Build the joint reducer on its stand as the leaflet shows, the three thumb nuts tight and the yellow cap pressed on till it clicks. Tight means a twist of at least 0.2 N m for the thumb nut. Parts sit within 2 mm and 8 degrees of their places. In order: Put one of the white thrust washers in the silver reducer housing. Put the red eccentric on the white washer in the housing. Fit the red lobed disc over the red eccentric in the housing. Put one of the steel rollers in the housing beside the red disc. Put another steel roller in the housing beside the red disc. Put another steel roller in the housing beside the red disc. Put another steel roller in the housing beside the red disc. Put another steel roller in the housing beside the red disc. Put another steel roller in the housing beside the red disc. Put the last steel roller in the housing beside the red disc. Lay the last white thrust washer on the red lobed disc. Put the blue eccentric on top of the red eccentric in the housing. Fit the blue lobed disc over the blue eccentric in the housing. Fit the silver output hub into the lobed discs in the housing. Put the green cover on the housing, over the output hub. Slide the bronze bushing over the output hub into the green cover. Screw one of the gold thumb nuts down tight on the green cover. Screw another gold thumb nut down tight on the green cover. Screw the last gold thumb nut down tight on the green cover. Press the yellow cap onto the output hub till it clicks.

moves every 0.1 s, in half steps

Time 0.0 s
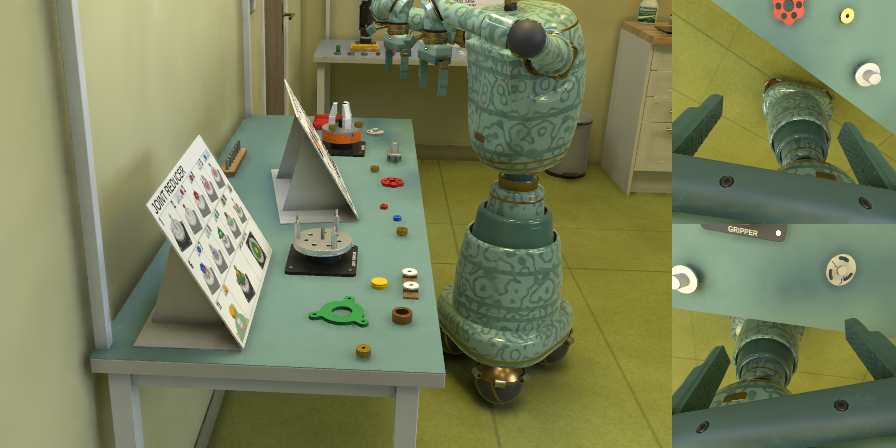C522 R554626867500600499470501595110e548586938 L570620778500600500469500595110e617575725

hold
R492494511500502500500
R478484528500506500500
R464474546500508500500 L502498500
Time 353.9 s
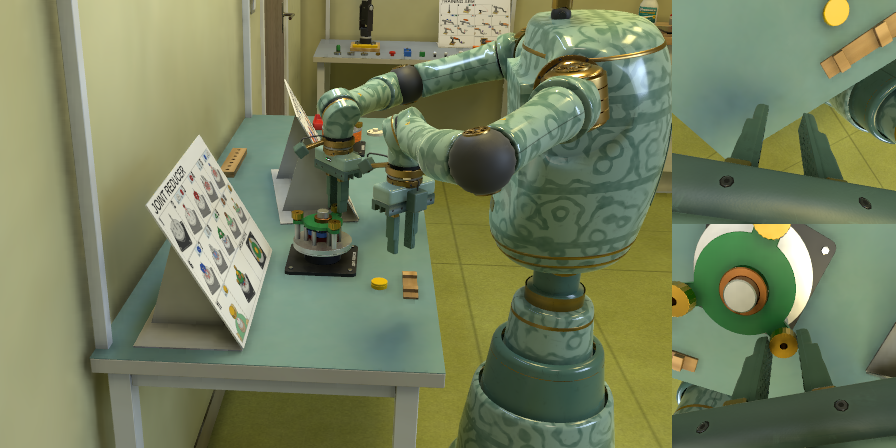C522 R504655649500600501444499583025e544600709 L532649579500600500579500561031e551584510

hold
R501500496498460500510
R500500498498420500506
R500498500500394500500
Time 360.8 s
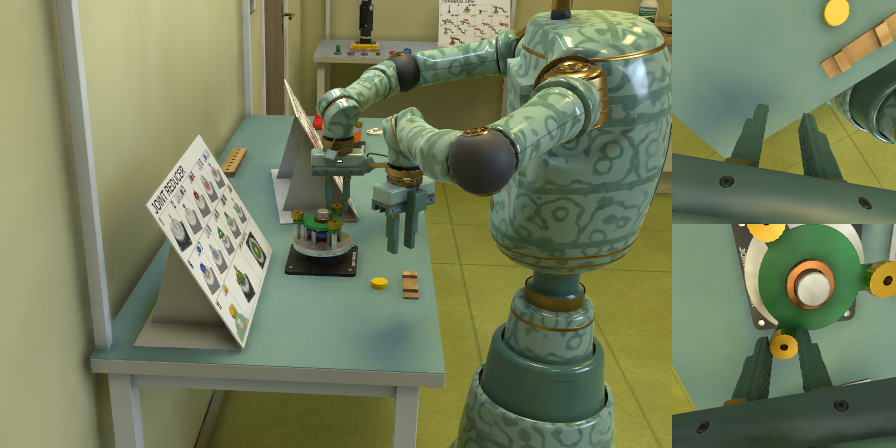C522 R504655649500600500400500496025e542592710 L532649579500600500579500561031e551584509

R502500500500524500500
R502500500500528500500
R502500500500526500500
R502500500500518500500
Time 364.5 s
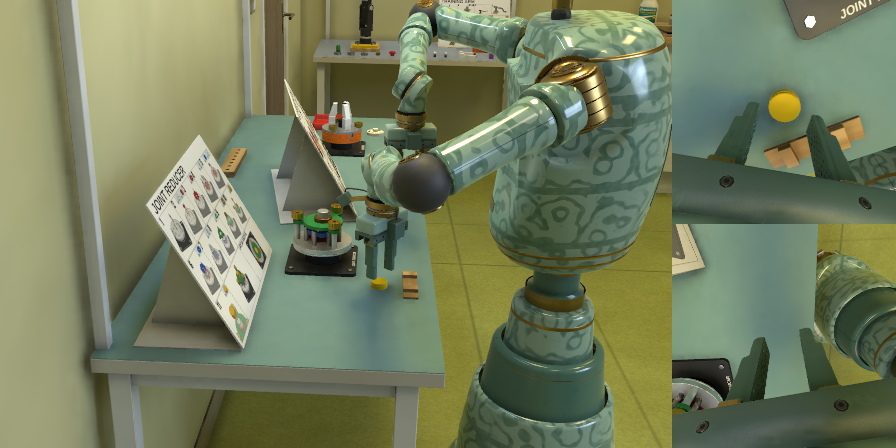C522 R545648678500600500599500513031e560566743 L525674607500600500567500574047e534601537

hold
hold
hold
L500516502
L500532502
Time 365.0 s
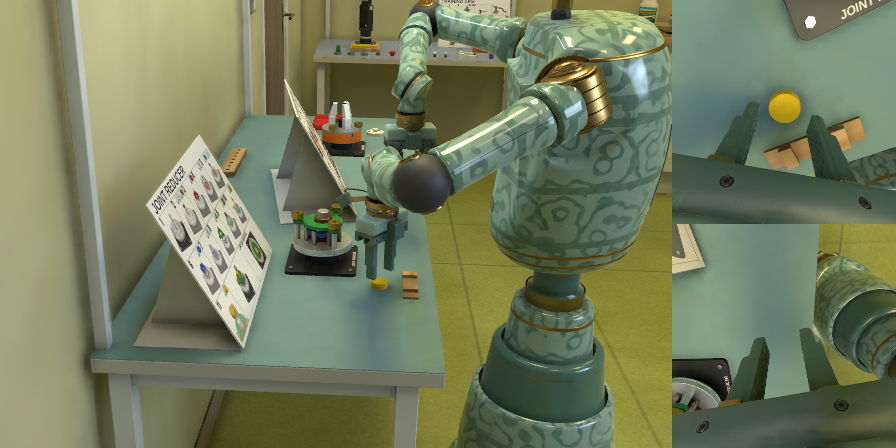C522 R545648678500600500599500513031e560566743 L525675607500600500567500574047e534602538

L502534500
L502524500
L500512500
hold
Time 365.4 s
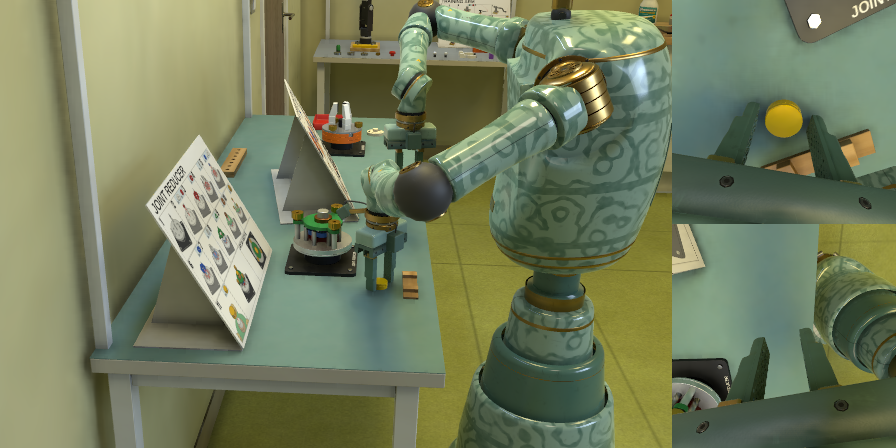C522 R545648678500600500599500513031e560566743 L525681607500600500567500574047e535605539

hold
hold
L502500500500500500460
L502500500500500500460
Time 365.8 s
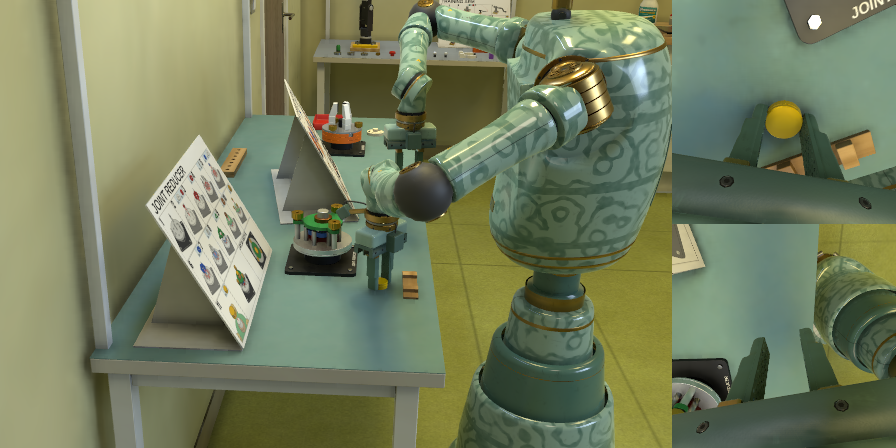C522 R545648678500600500599500513031e560566743 L525681607500600500567500574032e535605539

L500500498500500502468
hold
L502486500
L502466500
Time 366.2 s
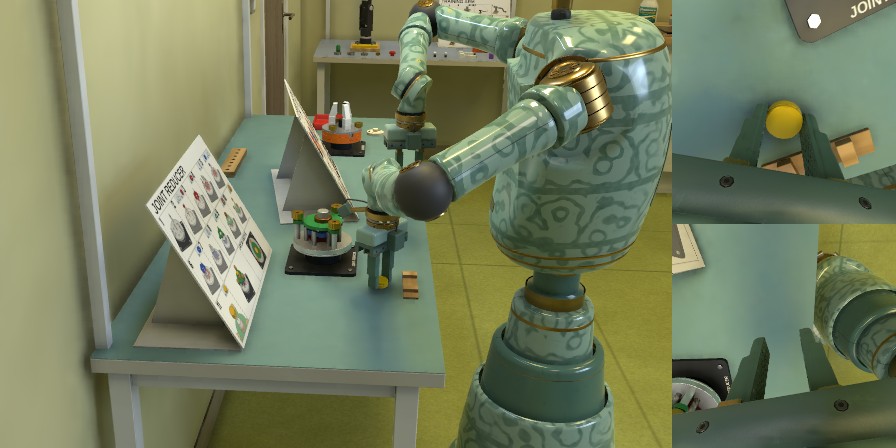C522 R545648678500600500599499513031e560566743 L525679607499600500567501574032e535605538

L500438500
L500414502
L487406514500498498500
L468418534500496498500
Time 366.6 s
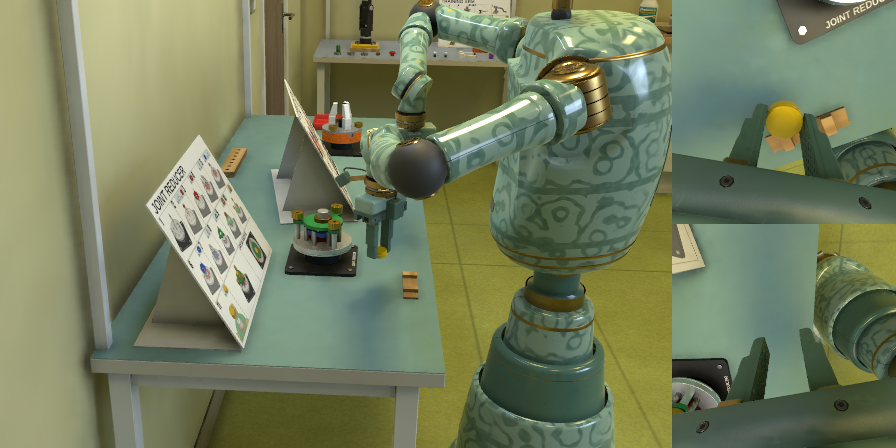C522 R545648678500600500599500513031e560566743 L523662609499600500566500575032e532596537

L449434557498494498500
L433440576498492500500
R502500500 L423444586500490500500
L423448586502490500500
